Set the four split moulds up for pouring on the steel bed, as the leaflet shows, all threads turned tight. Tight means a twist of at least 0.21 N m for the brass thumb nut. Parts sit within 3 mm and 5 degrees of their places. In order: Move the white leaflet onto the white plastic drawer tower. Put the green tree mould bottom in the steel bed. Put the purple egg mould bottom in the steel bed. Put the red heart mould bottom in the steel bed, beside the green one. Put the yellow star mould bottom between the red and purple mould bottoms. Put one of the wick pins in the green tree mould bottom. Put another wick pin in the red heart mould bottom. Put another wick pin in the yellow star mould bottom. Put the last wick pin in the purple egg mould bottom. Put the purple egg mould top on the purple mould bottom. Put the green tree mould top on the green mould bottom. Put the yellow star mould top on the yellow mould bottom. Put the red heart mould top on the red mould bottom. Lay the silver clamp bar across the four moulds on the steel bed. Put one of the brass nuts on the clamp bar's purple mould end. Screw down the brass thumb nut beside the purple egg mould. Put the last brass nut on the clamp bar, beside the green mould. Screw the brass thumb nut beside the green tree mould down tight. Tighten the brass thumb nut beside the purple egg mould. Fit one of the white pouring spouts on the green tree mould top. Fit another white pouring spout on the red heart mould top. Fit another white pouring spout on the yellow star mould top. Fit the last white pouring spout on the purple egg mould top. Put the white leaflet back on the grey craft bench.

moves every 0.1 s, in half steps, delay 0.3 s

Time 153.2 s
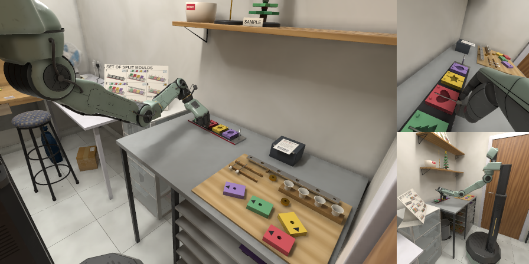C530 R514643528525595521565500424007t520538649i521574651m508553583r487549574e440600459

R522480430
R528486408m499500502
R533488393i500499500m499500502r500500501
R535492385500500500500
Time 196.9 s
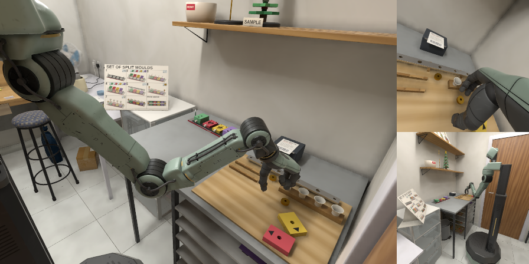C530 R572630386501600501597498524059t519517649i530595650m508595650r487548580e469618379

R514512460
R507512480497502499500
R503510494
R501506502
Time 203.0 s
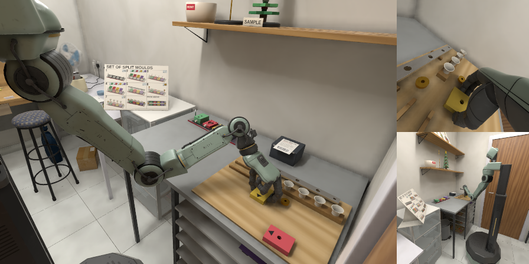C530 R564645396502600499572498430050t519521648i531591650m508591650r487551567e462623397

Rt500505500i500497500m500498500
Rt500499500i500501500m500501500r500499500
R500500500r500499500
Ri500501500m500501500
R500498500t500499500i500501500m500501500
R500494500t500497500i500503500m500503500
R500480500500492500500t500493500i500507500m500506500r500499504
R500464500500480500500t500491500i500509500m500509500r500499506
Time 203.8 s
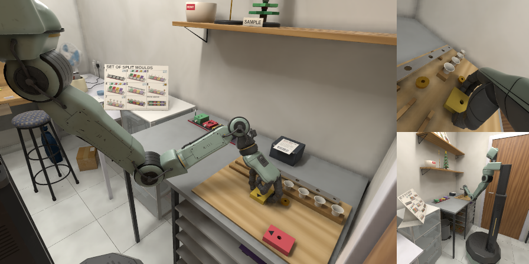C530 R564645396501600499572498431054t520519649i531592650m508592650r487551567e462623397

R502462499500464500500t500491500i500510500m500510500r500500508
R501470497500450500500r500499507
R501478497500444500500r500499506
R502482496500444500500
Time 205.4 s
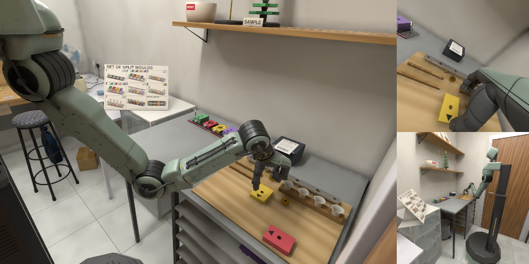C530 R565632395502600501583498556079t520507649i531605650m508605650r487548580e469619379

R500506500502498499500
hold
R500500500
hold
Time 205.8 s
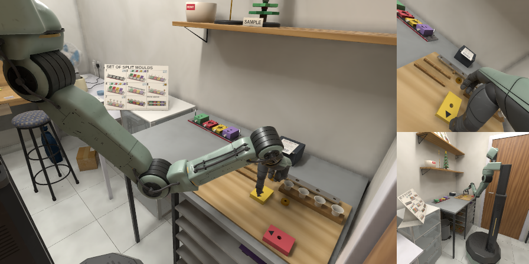C530 R566633394501600501570499572079t520507649i531605650m508605650r487548580e472616377

hold
hold
R500520500
R500542500
R500548500
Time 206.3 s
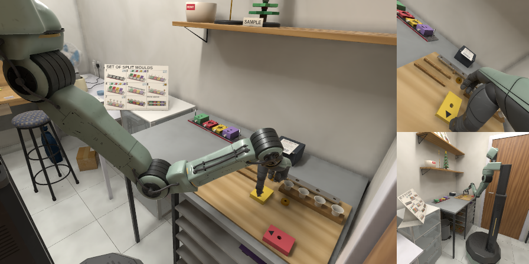C530 R566634394501600502569498572079t520507649i531605650m508605650r487548580e472616377

R500540500
R499528498
R497518499
hold
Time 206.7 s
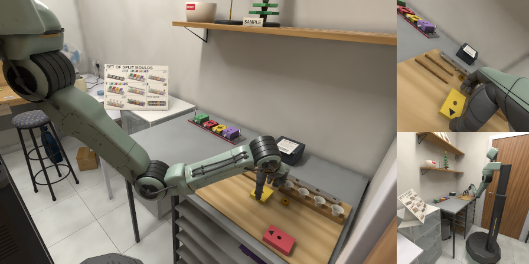C530 R566641394501600502569498572079t520507649i531605650m508605650r487548580e469618377

hold
hold
hold
Rt500502500m500498500
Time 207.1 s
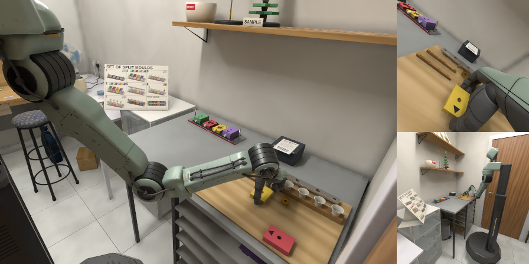C530 R566645394501600502569498572079t520507649i531605650m508605650r487548580e468619377

Rt500505500i500496500m500495500
Rt500505500
Rt500505500m500495500
Rt500501500i500501500m500499500
R500500500t500508500i500498500m500497499r500500499
Rt500515500i500494500m500493499r500500496
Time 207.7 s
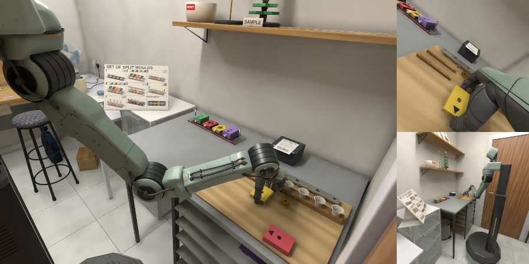C530 R566645394501600502569498572073t520510649i531603650m508602650r487548580e468619377

Rt501521498i499491499m500490498
R500496500r500500496
R501478502t501520498i499490499m500489498r500500497
R500456507r500500497
R493442532r500500497
R485440562r500501497
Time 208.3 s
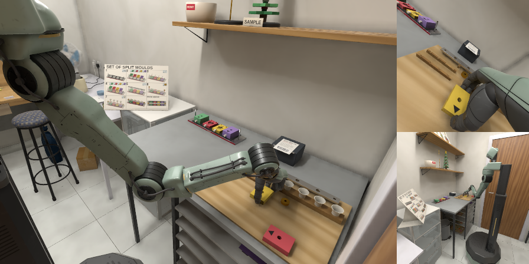C530 R566645394501600502569498572070t520512649i530602650m508602650r487549575e468619377

R479454593498502501500
R475476613r500501497
R471492623
R468498622
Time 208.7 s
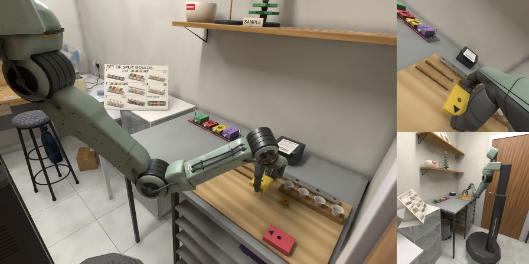C530 R564634401502600502569498572070t520512649i531602650m508601650r487549571e470618380

R465500619502502499500r499502499
R461500617
R456498615
R453498615
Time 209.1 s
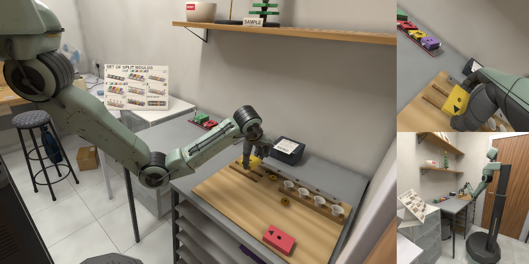C530 R558631427501600501570499571070t520512649i531602650m508601650r487550569e468619392

R453500615501502502500
R454500616
R462500619
R471498623502500499500
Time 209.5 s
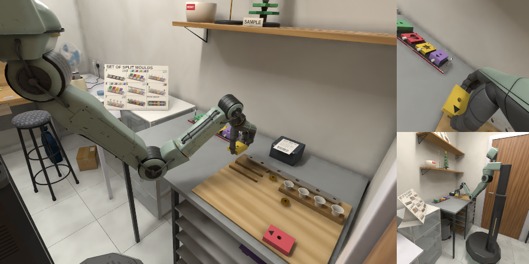C530 R549631453502600501571498570070t520512649i531602650m508601650r486552568e462622404

R480498622
R487498623502502499500
R493500624
R496500622
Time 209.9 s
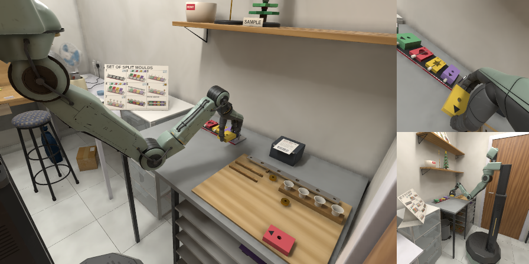C530 R540631479501600501572499570070t520512649i531602650m508601650r486552568e459620417

R497506608
R498512589
R500516560
R503518533
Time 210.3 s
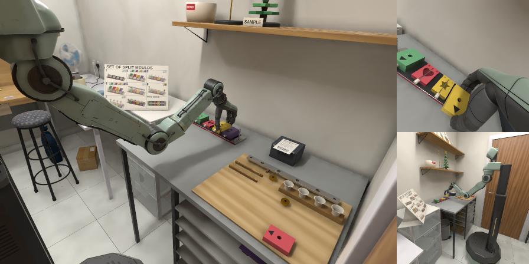C530 R538631506500600501572499569070t520512649i531602650m508601650r486552568e460611432

R503518512
R501514502502502499500
hold
hold
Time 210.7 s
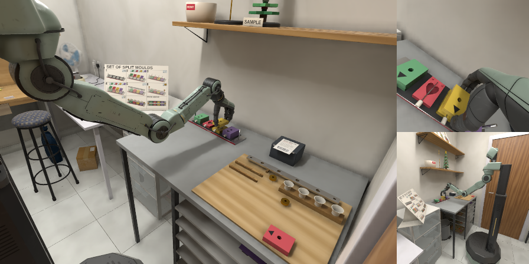C530 R538635521501600501572499569070t520512649i531602650m508601650r486552568e461605439

hold
hold
hold
hold
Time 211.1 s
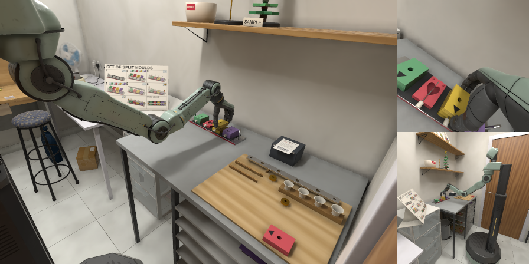C530 R538637521501600501573498568070t520512649i531602650m508601650r486552568e460606439

R500506500
R500514500499498498500
R499516498
R500512500
R502508499
R500506500
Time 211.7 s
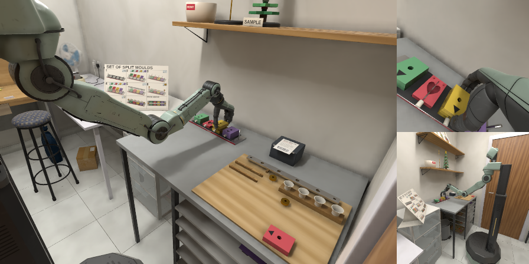C530 R538638521501600501573498569070t520512649i531602650m508601650r486552568e460606439

hold
hold
hold
R500500500t500510499i500495500m500494499
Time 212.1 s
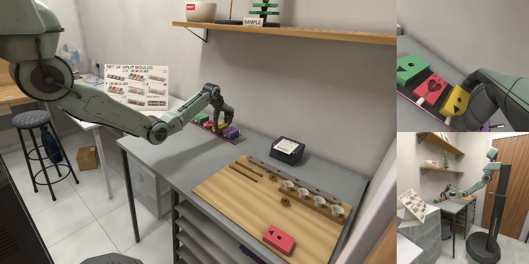C530 R538640521502600501572498569070t520512649i531602650m508601650r486552568e459607438

Rt501500500i500500501m500499500
R500498500t500499500i500501500m500501500
hold
Ri500501499m500501500
R501494497t500499500i500501500m500501500
R501478495t500497500i500503500m500503500
R503462485500504500500m500503500
R506458455500512500500i500501500m500502500r500499502
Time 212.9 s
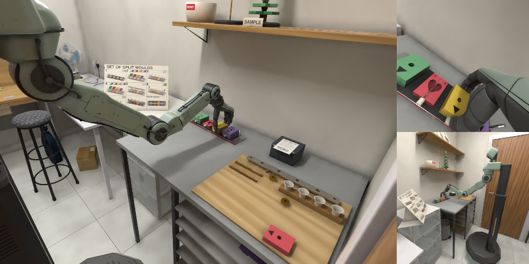C530 R538640521502600501572498569074t520510649i531603650m509603650r486552568e459607438

R511466422500518500500m500499500r500498506
R515480397501524502500m500499500r501497508
R517492382499528503500r501498508
R516498375498530501500i500499500
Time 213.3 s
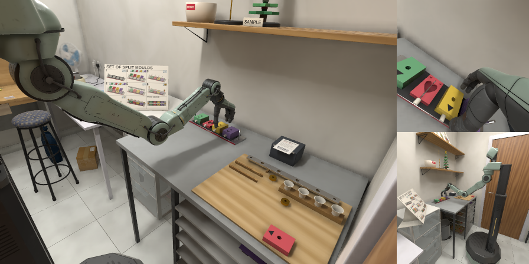C530 R539633516502600501575497566080t520507649i531606650m509606650r486552568e460608437

R517500377498530501500r500500503
R517502377497530502500
R519502376497530502500r500500501
R519502376498532501500r500500501
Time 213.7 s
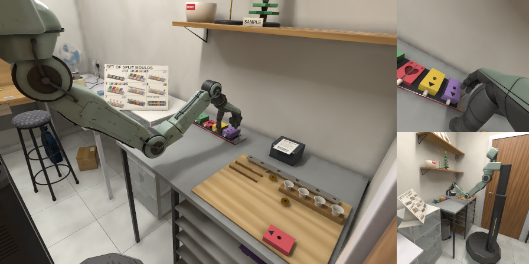C530 R542630492503600502587497550079t520507649i531606650m509605650r487548578e458616426

R518500374498532501500
R518500374498530501500
R519502376498530501500
R519502376498530501500
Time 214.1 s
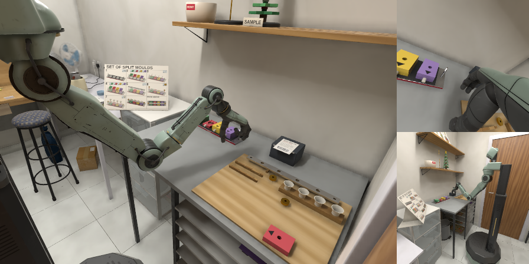C530 R546630465503600501596497528079t520507649i531605650m509605650r487549579e456622415

R519500376498530501500
R517500377498530501500
R517500377498530501500
R517502377498530501500
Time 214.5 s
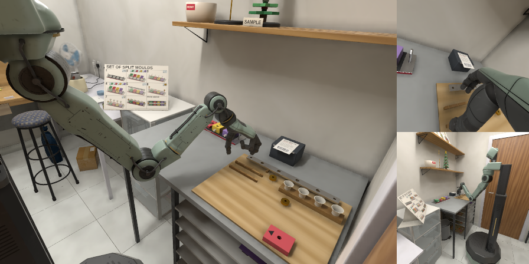C530 R550630438503600501600497506079t520507649i531605650m509605650r487549580e455626405

R519500376498530501500
R519500376498532501500
R517498377498530501500
R517500377497530499500
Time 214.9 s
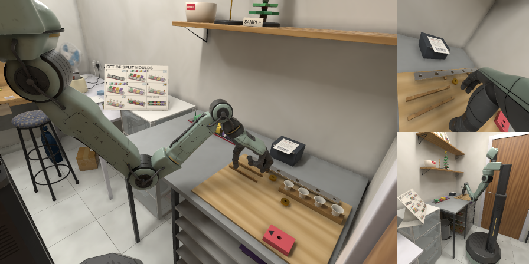C530 R554630411502600501599498483079t520507649i531605650m509605650r487549580e457627396

R517500377497530499500
R518500379498530501500
R517500382498530501500
R515502394497526499500
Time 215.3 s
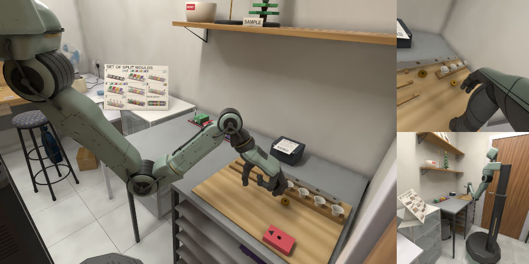C530 R558630383502600500592499461079t520507649i531605650m509605650r487549580e459626387

R514504411499522498500
R508510438499516498500
R505512460497510499500
R503512482
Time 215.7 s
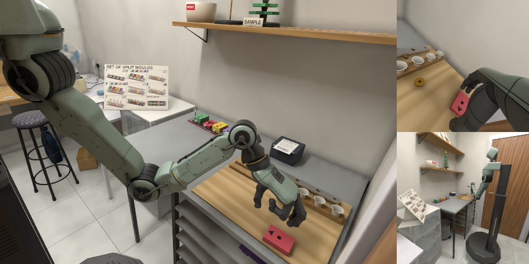C530 R562630358501600500582499442079t520507649i531605650m509605650r487549580e464623379

R501510495
R500506500
hold
hold
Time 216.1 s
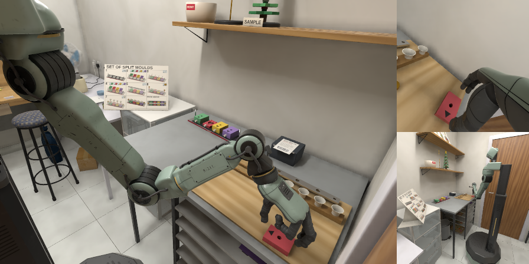C530 R563633348501600499576499436079t520507649i531605650m509605650r487549580e465622375

hold
hold
R501522502
R499542503
R498546501
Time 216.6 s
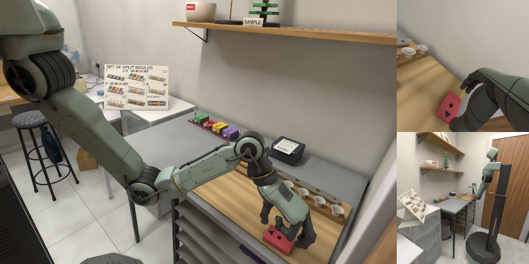C530 R563634348501600499577498436079t520507649i531605650m509605650r487549580e464622375

R500540500
R500528500
R498518501
R498508501
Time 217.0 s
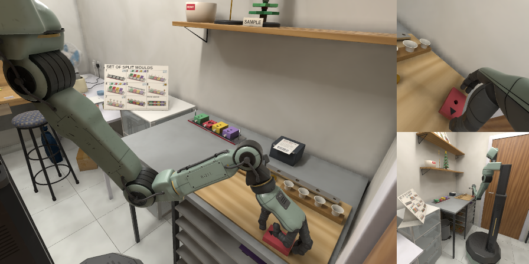C530 R563642348501600499577498436079t520507649i531605650m509605650r487549580e461624376

hold
hold
hold
hold
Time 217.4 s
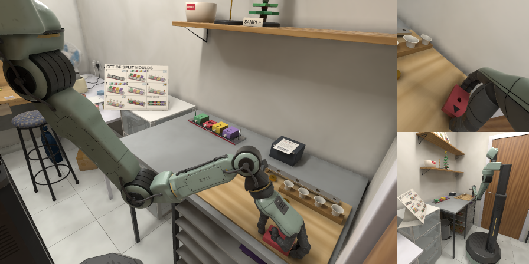C530 R563645348501600499577498436079t520507649i531605650m509605650r487549580e460625376

Rt500504500i500495500m500497500
Rt500506500i500494500m500495500
Ri500494500m500495500
Rt499500500i500499500m500495500
Rt500505500i500498500m500499500
Rt500513500i499494500m499496499r500500497
Rt501521499i499491500m499493499r500500496
Rt501521499i499490500m500491499
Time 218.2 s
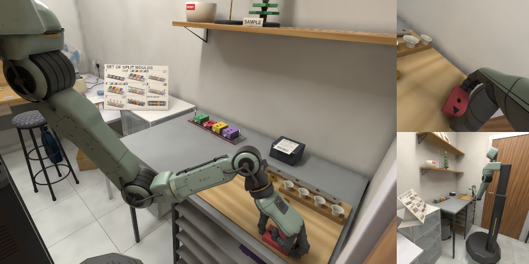C530 R563645348501600499577498436073t520508649i531601650m509601650r487549580e460625376

R500488500i499489500m500490499r500500497
R500466500t501520498r500500497
R497448518502496499500r500500497
R489438550500490500500r500500497
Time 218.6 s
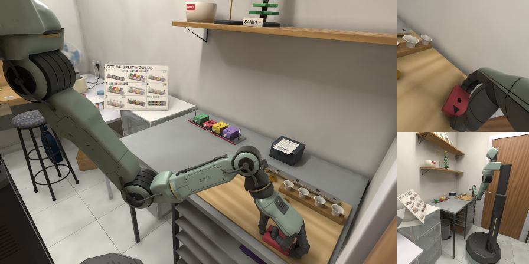C530 R563645348501600499577498436071t520511649i531601650m508601650r487549576e460625376

R482446582500482500500r500501497
R478466610500476500500
R476486622501472502500r500501497
R474496628501472502500
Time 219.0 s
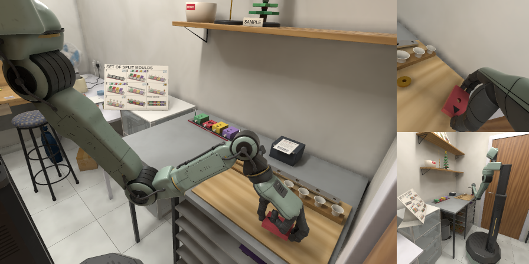C530 R562634355502600499580498440070t520511649i530601650m508601650r487549572e462624377

R474500628501472502500
R473502626501470502500r500502498
R473502626501470502500
R473500626501472502500
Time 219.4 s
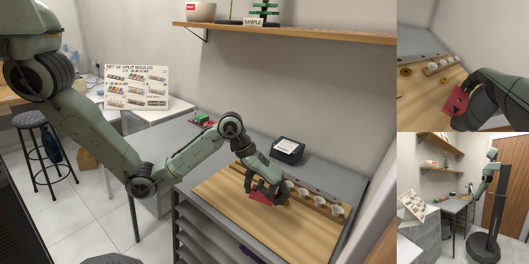C530 R556630382502600499590498457070t520511649i530601650m508601650r487550569e459626386

R474500628503472501500
R476500627503472501500
R475500625500472500500
R473500626500472500500
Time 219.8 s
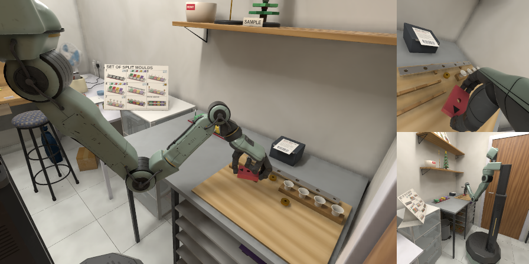C530 R551631409502600499597498478070t520511649i530601650m508601650r487552567e455628395

R473500626503470501500
R475500625503470501500
R477500624503472501500
R475500625503472501500
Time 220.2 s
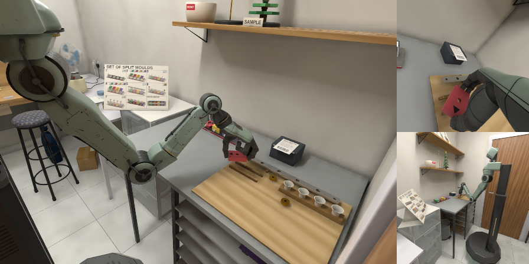C530 R545631437502600499600498499070t520511649i530601650m508601650r487552567e452628405

R473500626502472499500
R475498625502472499500
R474498623503472501500
R475498625502472499500
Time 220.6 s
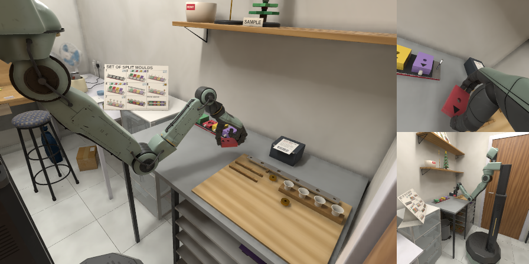C530 R539631465501600500598499521070t520511649i530601650m508601650r487552567e452625415

R475500625502472499500
R475500625503472501500
R475498625503470501500
R477498624502472499500
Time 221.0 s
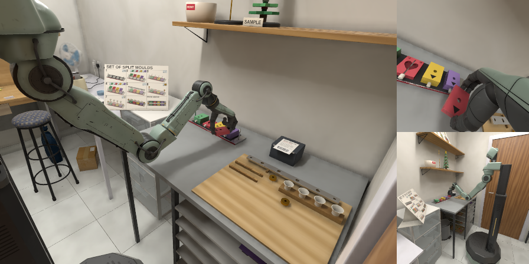C530 R533631492502600500591499541070t520511649i530601650m508601650r487552567e452620426

R477502617502474499500
R480508602503478498500
R485514578503482498500
R491520549504488500500
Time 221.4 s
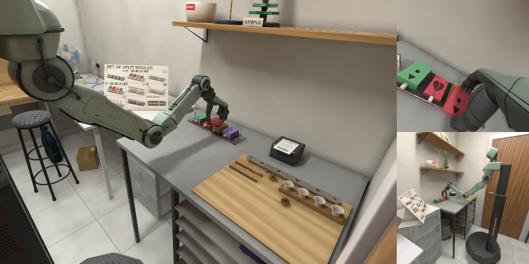C530 R528631520501600499580500559070t520511649i530601650m508601650r487552567e454611438

R498520524
R501516506502498499500
R502510499
hold
